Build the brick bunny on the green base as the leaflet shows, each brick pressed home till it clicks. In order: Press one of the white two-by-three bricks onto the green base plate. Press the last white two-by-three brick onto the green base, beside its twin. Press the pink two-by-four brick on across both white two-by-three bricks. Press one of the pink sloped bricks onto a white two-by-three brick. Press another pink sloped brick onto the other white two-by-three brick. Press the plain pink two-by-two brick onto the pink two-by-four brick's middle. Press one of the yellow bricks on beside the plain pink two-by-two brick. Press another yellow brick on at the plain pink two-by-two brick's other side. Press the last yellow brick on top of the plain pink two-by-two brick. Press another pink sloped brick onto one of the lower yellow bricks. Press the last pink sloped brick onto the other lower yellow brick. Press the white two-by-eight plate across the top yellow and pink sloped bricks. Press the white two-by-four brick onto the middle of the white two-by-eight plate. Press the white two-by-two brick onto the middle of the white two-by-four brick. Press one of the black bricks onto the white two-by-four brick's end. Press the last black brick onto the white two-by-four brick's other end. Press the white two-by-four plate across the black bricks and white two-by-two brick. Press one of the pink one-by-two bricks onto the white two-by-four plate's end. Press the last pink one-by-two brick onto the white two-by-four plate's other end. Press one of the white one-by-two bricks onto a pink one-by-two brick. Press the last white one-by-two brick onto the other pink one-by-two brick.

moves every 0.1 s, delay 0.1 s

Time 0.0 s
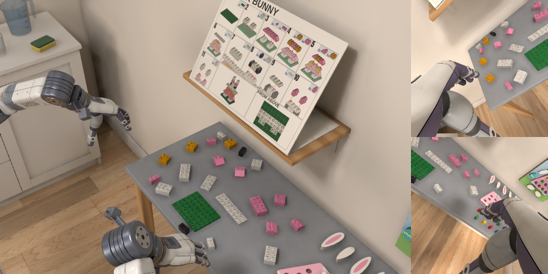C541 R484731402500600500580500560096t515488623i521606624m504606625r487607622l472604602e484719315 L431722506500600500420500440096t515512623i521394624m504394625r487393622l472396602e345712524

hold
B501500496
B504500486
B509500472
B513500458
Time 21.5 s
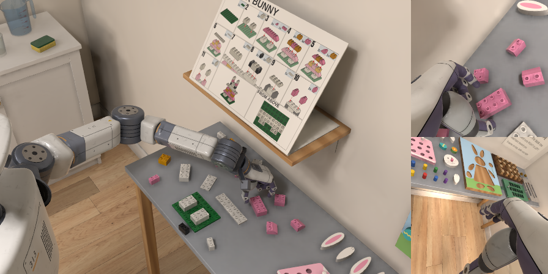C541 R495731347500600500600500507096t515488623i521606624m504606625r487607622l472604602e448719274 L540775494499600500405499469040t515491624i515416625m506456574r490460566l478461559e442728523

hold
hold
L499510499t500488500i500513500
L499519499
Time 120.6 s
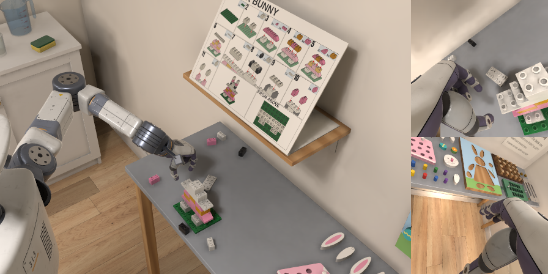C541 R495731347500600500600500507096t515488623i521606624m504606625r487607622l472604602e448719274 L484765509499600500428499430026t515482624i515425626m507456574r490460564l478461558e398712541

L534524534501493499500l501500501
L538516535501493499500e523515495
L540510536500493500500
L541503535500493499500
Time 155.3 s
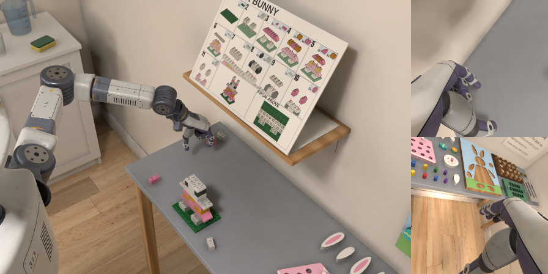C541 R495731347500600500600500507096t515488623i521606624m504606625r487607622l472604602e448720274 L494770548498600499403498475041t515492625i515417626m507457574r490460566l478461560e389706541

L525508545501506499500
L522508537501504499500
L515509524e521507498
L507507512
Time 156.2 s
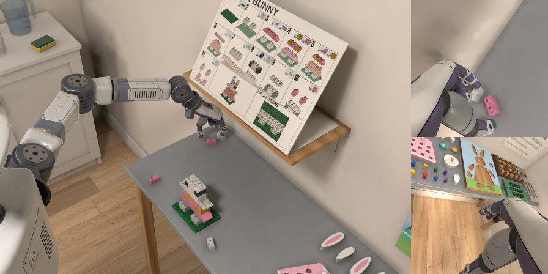C541 R495731347500600500600500507096t515488623i521606624m504606625r487607622l472604602e448719274 L504775567500600500402500483040t515491625i515416626m507457574r490460566l478461560e403713540

L500519500499500500500t500489500i500512500
L500519500i500512500
L501512500t500490500i500512500
L500505500t500490500i500513500
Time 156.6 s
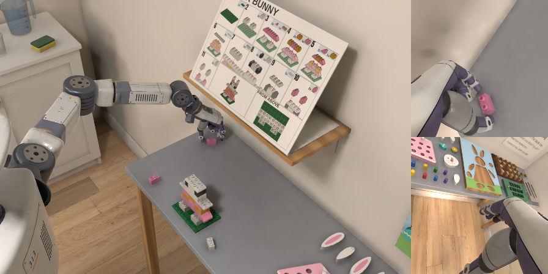C541 R495731347500600500600500507096t515488623i521606624m504606625r487607622l472604602e448719274 L504781567500600500402500483026t515482625i515426626m507457574r490460566l478461560e404714540

Lt500490500i500511500
Lt500494499i500502499
Lt501492498i502509497m500500499r500499499l500500499
L500501500t502483495i503518494m500500497r500500497l501500497
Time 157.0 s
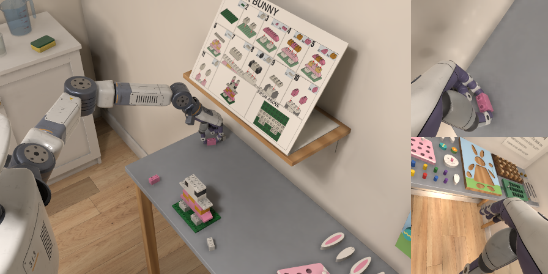C541 R495731347500600500600500507096t515488623i521606624m504606625r487607622l472604602e448719274 L504782567500600500402500483016t515476625i515434626m507457574r490460566l478461560e405715540

L500500499t502478493i504525491
L498493496i503523492m500500497r500500497l501499497
L496485490t502476493i504524491m500500497r500500497l501500497
L491479477500497500500m500500497r500500497
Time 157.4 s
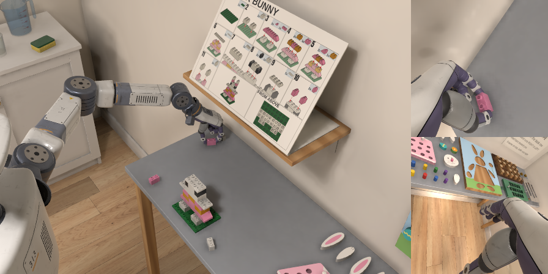C541 R495731347500600500600500507096t515488623i521606624m504606625r487607622l472604602e448719274 L504782566500600500402500483015t515475624i516435626m507456571r490460563l479461557e404714540

L486477464500495500500m500500497r500500497l500500498
L484476456500493500500
L485475454500492500500m500500497r500500497l500500498
L488473454500491501500
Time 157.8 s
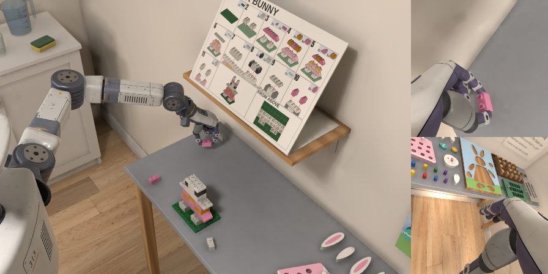C541 R495731347500600500600500507096t515488623i521606624m504606625r487607622l472604602e448719274 L499772554500600500403500477015t514475624i519435626m507456568r491460560l479460554e395709541

L490472454499491501500t505477493i500524491m500500497r500499498l500499498
L493472453499490500500
L495473454499490500500
L498472453500490500500m500499498r499499499l500499499
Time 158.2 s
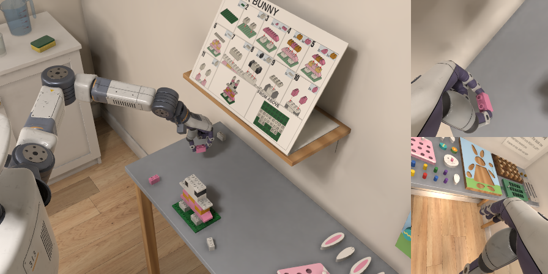C541 R495731347500600500600500507096t515488623i521606624m504606625r487607622l472604602e448719274 L495761534500600500407500464015t516475624i515435625m507456564r491459558l479460552e390706541

L500474453500491501500
L501477450499491501500
L502480449499491501500t501476493r500498499l500499499
L502483448500492501500e545508493
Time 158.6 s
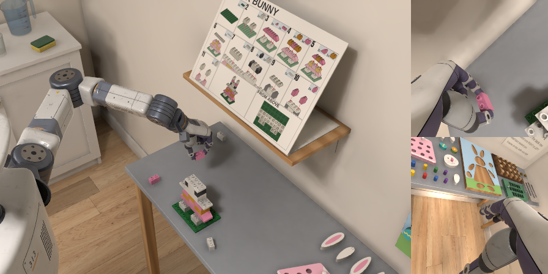C541 R495731347500600500600500507096t515488623i521606624m504606625r487607622l472604602e448719274 L495750514500600500413500451015t517475625i515435625m507455563r490459557l478459551e399709541

L502486447500492501500e549506490
L502490449500494500500
L502495453500496500500
L501502467
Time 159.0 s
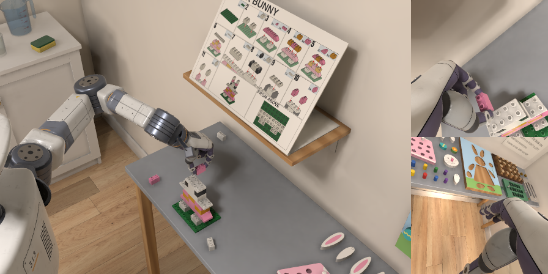C541 R495731347500600500600500507096t515488623i521606624m504606625r487607622l472604602e448719274 L496744493500600500419500442015t517475625i515435625m507455563r490457556l478458551e418712537

L501507483500499501500
L500506494
L500503499
hold
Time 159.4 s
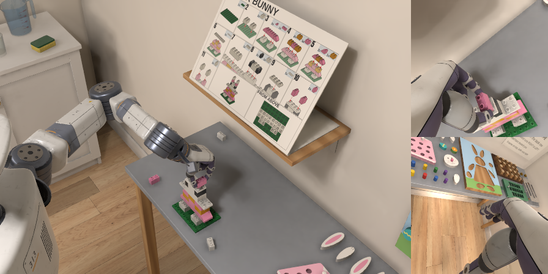C541 R495731347500600500600500507096t515488623i521606624m504606625r487607622l472604602e448719274 L496745484500600500420500440015t517475625i515435625m507455563r490457556l478458551e427714534

hold
Lt500476493
L500501500500501500500
L499504500500504500500
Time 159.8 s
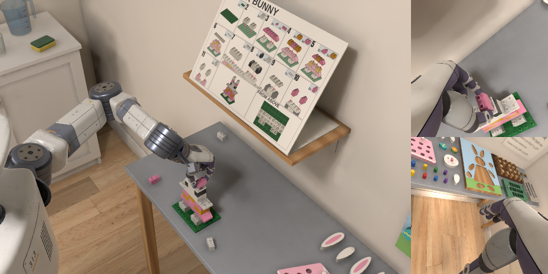C541 R495731347500600500600500507096t515488623i521606624m504606625r487607622l472604602e448719274 L496746484500600500420500440015t516475625i515435625m507455563r490457556l478458551e427714534

L499506500500504500500
L500506501
L500504502
L500502503
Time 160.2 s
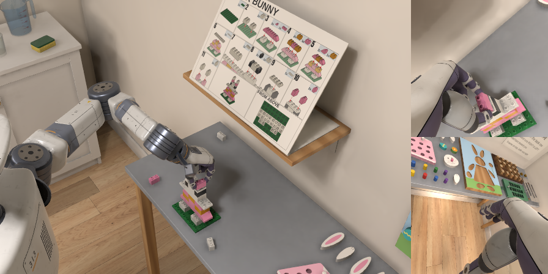C541 R495731347500600500600500507096t515488623i521606624m504606625r487607622l472604602e448719274 L496748484500600500418500443015t515475624i515435625m507455563r490457556l478458551e426715534

hold
L498500499
L499500497
L502501498
